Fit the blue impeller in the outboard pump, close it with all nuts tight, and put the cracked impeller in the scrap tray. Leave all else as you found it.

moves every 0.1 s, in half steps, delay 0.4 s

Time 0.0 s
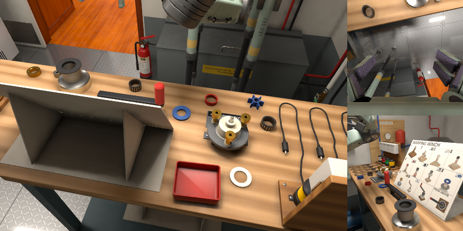C550 R447593439498600495406500535120e511563385

hold
B500498500
B500494500
B500488500
B500481500
B500474499
B500469499
B500465499
B500462500
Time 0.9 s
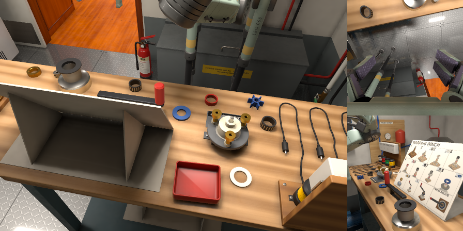C550 R443592440498600495406500535120e507563385

B500459500
B500456500
B500456499
B500457499
B500457499
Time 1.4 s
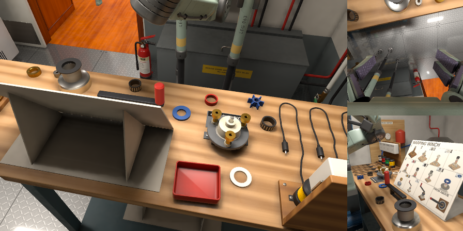C550 R425592444498600495406500535120e488563389

B500459499
B500463499
B500467500
B500471500
B500476500
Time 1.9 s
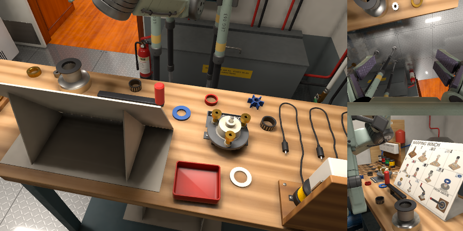C550 R403593448498600495407500536120e466563393

B500483499
B500489500
hold
hold
hold
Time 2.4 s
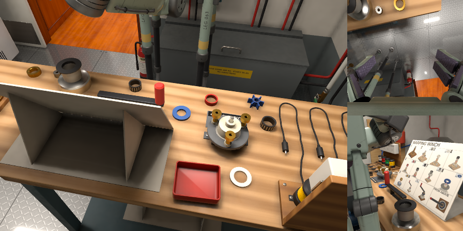C550 R389593450498600495407500536120e452563395

hold
hold
R502500482497498501470
R505498459493494502500
R513496427489488503500
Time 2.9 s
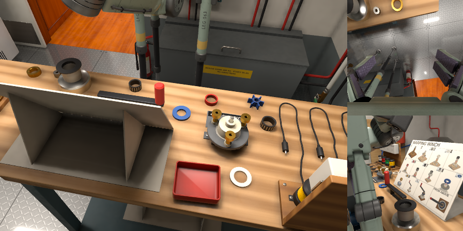C550 R388593450498600495407500536120e452563395

R521494402486486504500
R534494383484484503500e574502467
R542494377484484503500e591490473
R552496378484484503500e604480479
R562494379484486503500
R570494386487488502500
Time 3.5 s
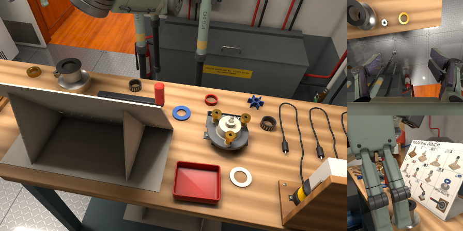C550 R391592434496599487404500528094e463562390

R574496394487488500500
R582496396487488500500e602504495
R586496402487488500500e613490509
R592496404489488501500e613494515
R597496409489488501500e604508515
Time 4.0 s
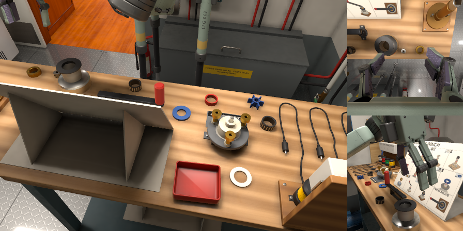C550 R406591404496597475401500516090e489561384

R599496416489490501500
R604496420488490498500e607498534
R611496424488490498500e607494545
R613496429488490498500
R616496434490490499500
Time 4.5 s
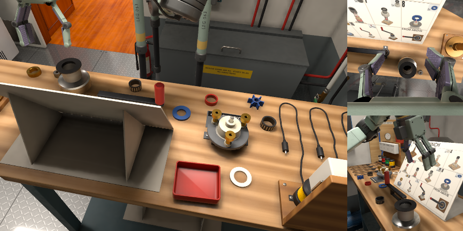C550 R428590379498594465400500506090e517562387

R618496439490488499500
R622496447490488499500e592504567
R625496452488488498500e587504574
R627494459488488498500
R625496465488488498500
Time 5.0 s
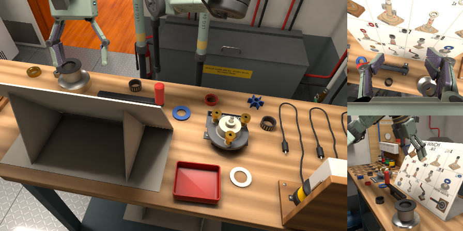C550 R456589360501590457400500497090e542565397

R625496471486488498500
R629496477486486498500
R631502484487486496500
R627512491485486495500
R625530498485484495500
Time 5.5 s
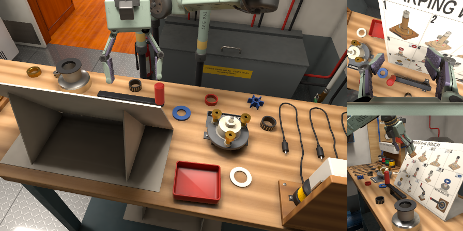C550 R488588349507585448401500487090e563570415

R620544507485482495500
R609554514485482495500e543568583
R597556519483484494500e533570580
R572544519487488496500
R548532515491490495500
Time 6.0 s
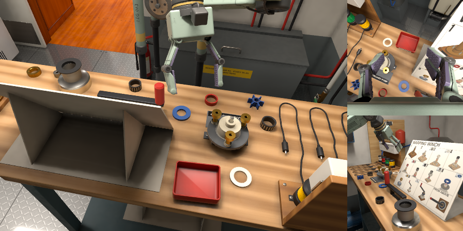C550 R521591345516578439403500474090e577582435

R523516507
R508506502
hold
hold
R497500501508508496465
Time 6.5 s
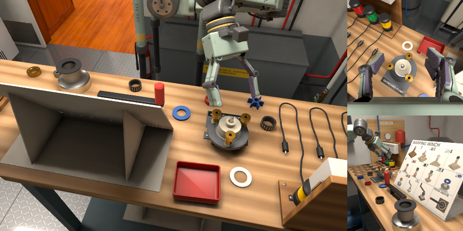C550 R539602349525570433407500464090e583594449

R495502503518518491500
R494504506533532483500
R491506510545546477500
R488506511550558474500
R487506513552564477500
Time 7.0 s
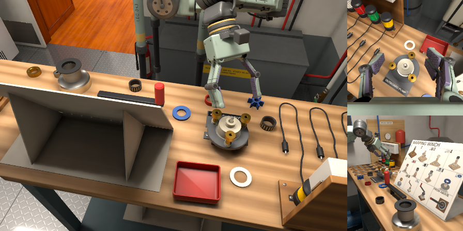C550 R540603350525572436405505469085e583592449

R487506513552570481500e485452474
R487506513550572487500e483452474
R487506513549574491500e480444477
R487506513546574496500e478456470
R488504511542574501500e478460472
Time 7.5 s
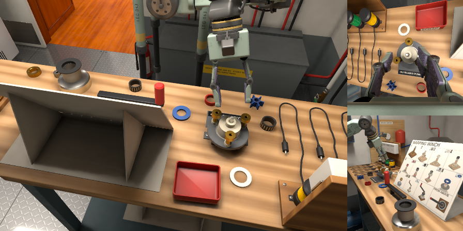C550 R537604352515590460407527524055e580581443

R488504511536568505500e481476469
R491504508527554507500e486490470
R494504506517536506500
R497502503508518502500
R499500502
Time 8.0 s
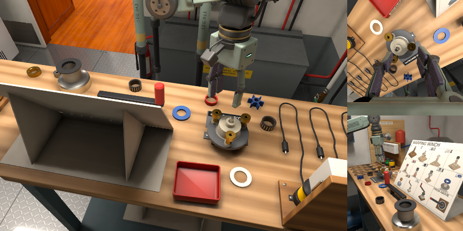C550 R534605356503600492444508582055e574571436

hold
hold
R500502500500510500475
R500506500500526500500e499492504
R499510497500550500500e498490506
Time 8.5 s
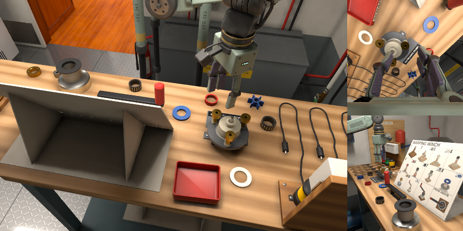C550 R533606357500600500458500591055e574571433

R499514497500572500500e501504498
R499516497500590500500e501502503
R499518497500598500500e502506501
R498518499500602500500e503510499
R498520499500602500500e502504501
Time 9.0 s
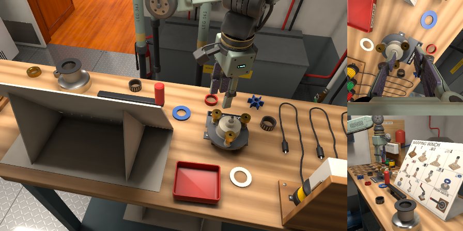C550 R533608356500600500489500599032e573571434

R499518497500596500500e503506499
R501514498500584500500
R498510499500562500500
R500508500500542500500e501502503
R500504500500520500500e498490506
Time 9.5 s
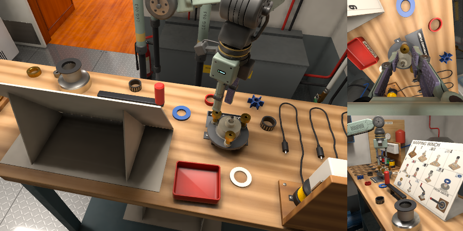C550 R533612356500600500568500573030e574572434

R500502500500508500500
hold
hold
R500502500498498499500
R497508501
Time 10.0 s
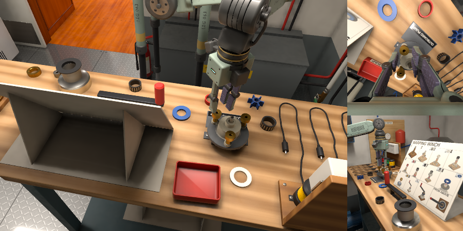C550 R533614356500600500588500547030e574573433

R497518501
R497524501
R497526501500498500500
R497524501
R500518500
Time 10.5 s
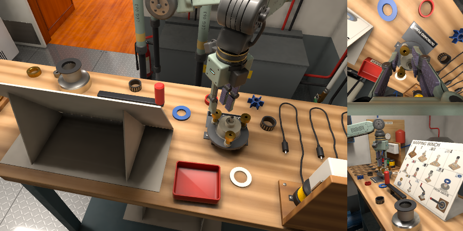C550 R532616356500600499588500547030e575574434

R503510499
R500504500
R500502500
R500500500500500500470
hold
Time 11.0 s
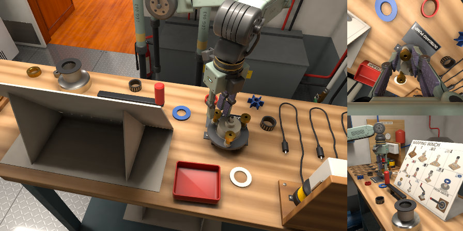C550 R532621356500600499588500548030e575576434

hold
hold
hold
hold
hold
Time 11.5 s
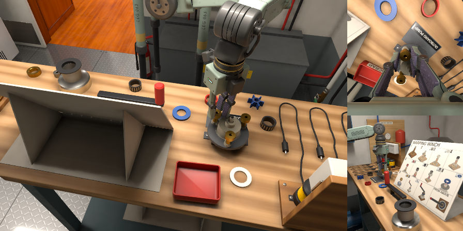C550 R532621356500600499588500548024e575577434

hold
R500500500500478500500
R500500500500454500500
R500500500500440500500
R500500500500436500500
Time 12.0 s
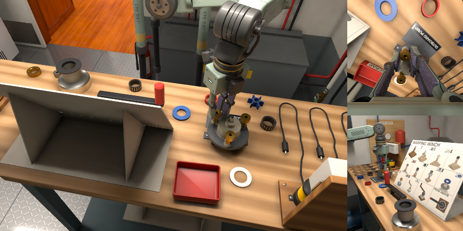C550 R532621356500600499588500548023e575577434

R500500500500420500500
R500500500500398500500
R500500500500384500500
R500500500500382500500
R500500500500384500500e497490501
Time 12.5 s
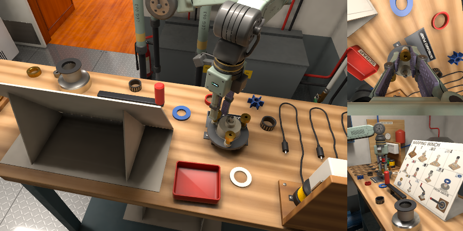C550 R532621356500600500552500585022e575573435

R500500500500384500500
R500500500500382500500e501506496
R498500499500380500500
R498500499500380500500e501504498
R498500499499382502500e502504501
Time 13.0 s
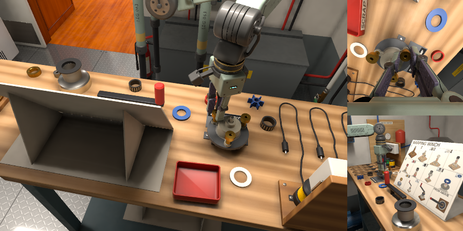C550 R532621356501600500455500589022e573567436

R498500499499382502500e500500500
R498500499500380500500e502502501
R498500499500382500500
R499500497500382500500e503506499
R499500497500382500500e500502500
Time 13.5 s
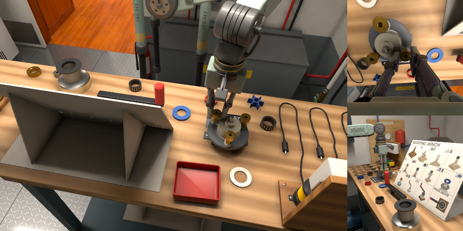C550 R532621356500600501401500517022e573567436

R499500497500386500500e505514497
R499500497498408499500e503508499
R499500497498434499510
R501500498500466500507
R501500498500488500500
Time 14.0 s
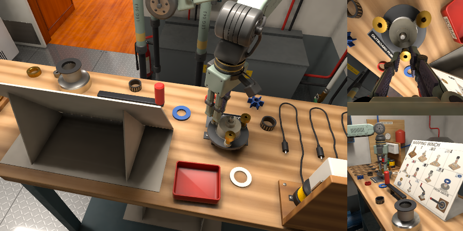C550 R532621356499600501435500424022e573567436

hold
R500500500500508500500
R500500500500542500500
R500500500500582500500
R500500500500606500500
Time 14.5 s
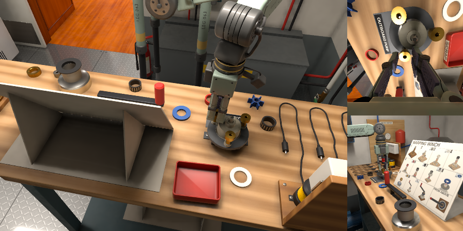C550 R532621356500600500470500405030e573567436

R500500500500610500500
R500500500500610500500
R500500500500610500500
R500500500500608500500e503514497
R500500500500610500500e500500500
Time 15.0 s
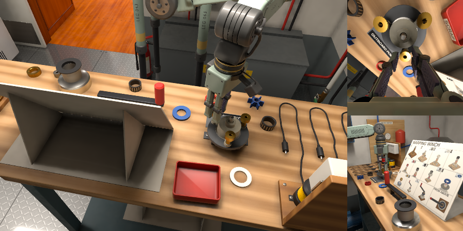C550 R532621356500600500418500443030e575573434

R500500500500608500500
R500500500500610500500e500500500
R500500500500610500500e499496502
R500500500500610500500
R500500500500608500500e501500503
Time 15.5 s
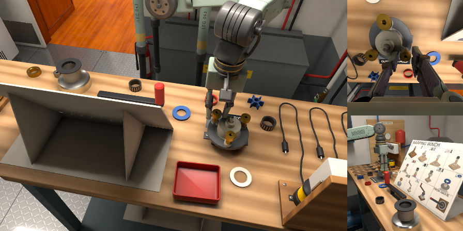C550 R532621356500600501406500534030e575576433

R500502500500608500500e499492504
R500500500500606500500
R500500500500608500500e503510499
R500500500500610500500e500498500
R500500500500610500500
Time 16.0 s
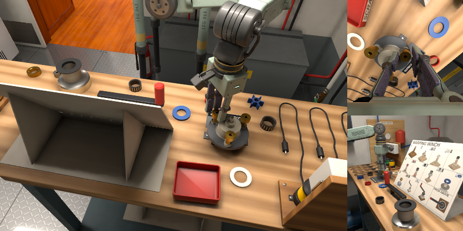C550 R532621356501600500474500597030e575576434

R500500500500610500500e501506498
R501500498500604500500e499492504
R500500500500576500500
R499498502500546500470
hold
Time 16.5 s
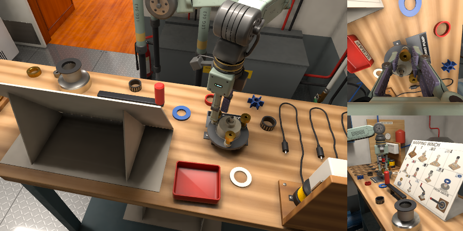C550 R532621356500600500563500577030e576578433

hold
R500500500500492500500
R502500501500480500500
R502500501500446500500
R502500501500410500500e493468508
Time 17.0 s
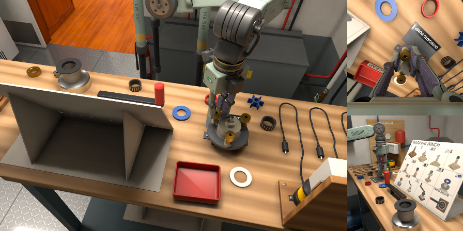C550 R532621356500600500588500548023e575577434

R502500501500386500500
R500500500500384500500
R500500500500382500500
R500500500500384500500e493480502
R500500500500384500500e497492501
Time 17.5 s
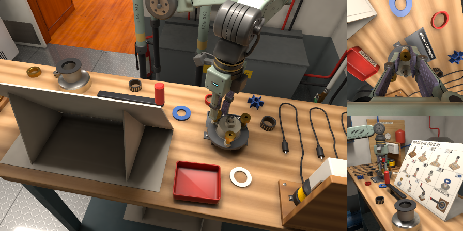C550 R532621356500600499550500587022e574572435

R500500500500384500500e498494499
R500500500500382500500e501502498
R500500500500384500500
R500500500500386500500e501504498
R500500500500384500500
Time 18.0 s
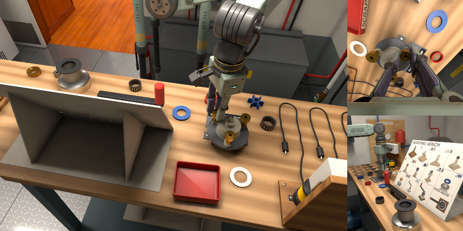C550 R532621356501600500452500588022e573567436

R498500499500384500500e501506498
R498500499499382502500e502504501
R498500499499384502500e500500500
R498500499500384500500e502502501
R499500497500384500500
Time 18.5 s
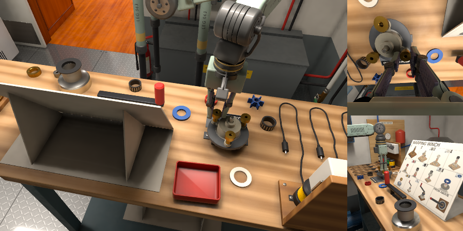C550 R532621356500600500400500504022e573567436

R499500497500390500500e503508499
R499500497500410500500e503508499
R499500497500436500510
R499500497498466499508
hold
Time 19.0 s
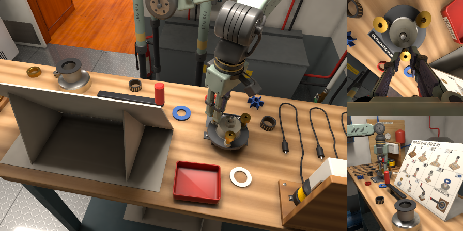C550 R532621356500600501435500424022e573567436

R500500500500498500500
hold
hold
hold
R500500500500544500500
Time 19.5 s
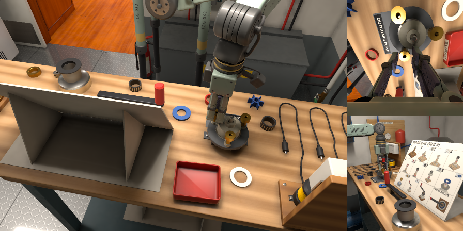C550 R532621356500600500470500405031e573567436

R500500500500588500500
R500500500500608500500
R500500500500610500500
R500500500500610500500
R500500500500608500500
R500500500500606500500
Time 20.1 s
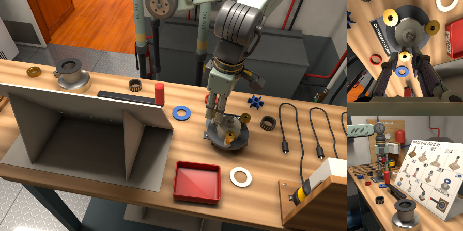C550 R532621356500600500436500423031e574571435

R500500500498610499500e502504501
R500502500500610500500
R502500501500608500500e502506501
R500500500500608500500e499492504
R500500500500608500500
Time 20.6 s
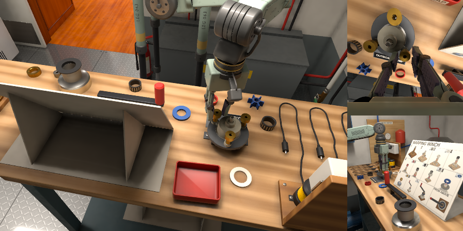C550 R532621356500600500400500508031e575577433

R500498500500608500500e501504498
R500502500500610500500e499496502
R500500500500610500500
R499500502500608500500e501504498
R500500500500608500500e499496502
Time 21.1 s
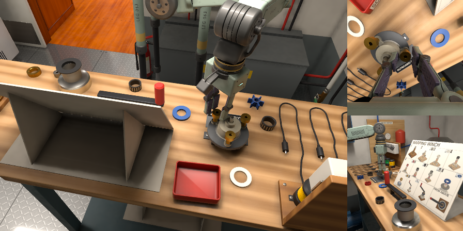C550 R532621356500600500448500586031e575577433

R501500498500606500500
R500500500500608500500e501504498
R500500500500604500500e499490504
R500500500500576500500
R500500500500544500470
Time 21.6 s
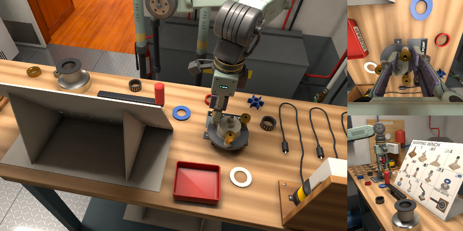C550 R532621356500600500540500592031e575576433

R500500500500518500500
R500500500500504500500
R500500500500494500500
R500500500500480500500
R500500500500446500500
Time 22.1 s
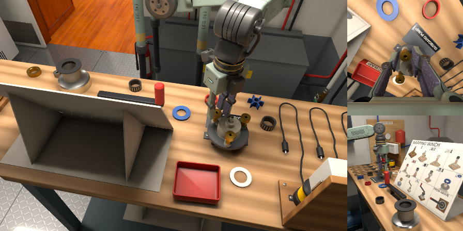C550 R532621356500600500587500549029e575576434

R500498500500408500500
R500498500500388500500
R500498500500384500500e490460511
R499498502500384500500
R500498500500384500500e496486505
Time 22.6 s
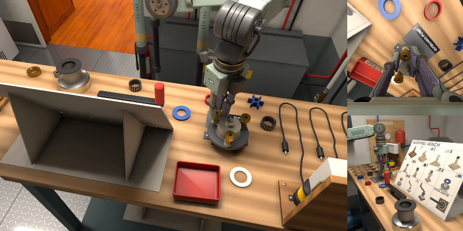C550 R532621356500600500574500568022e575574434

R500498500500386500500
R498498499500384500500e501502498
R498498499500384500500e501502498
R498498499500384500500e500500500
R498498499500384500500e501504498
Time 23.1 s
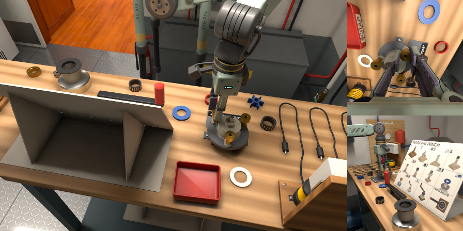C550 R532621356500600500481500598022e573567436

R498498499500384500500
R498498499500384500500e501504498
R499498497498382499500e500500500
R499498497498384499500e503506499
R499498497498384499500e500498500
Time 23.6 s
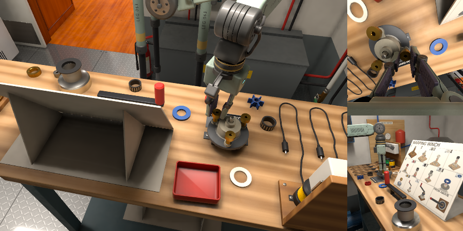C550 R532621356500600500411500545022e573567436

R499498497500382500500e497494501
R499498497500388500500e501502498
R501498498498412499500
R501498498498436499510
R501498498500466500508
